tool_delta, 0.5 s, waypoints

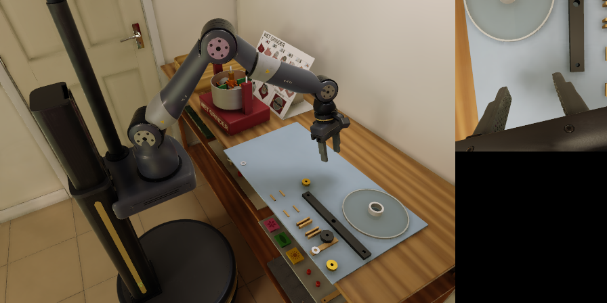R 289 685 766, 18 96 -22, -77 0 -64, 56. Base. Camera 841, -5 65 76, 100 7 0

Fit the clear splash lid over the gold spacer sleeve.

R605494570506507481503 B500500500
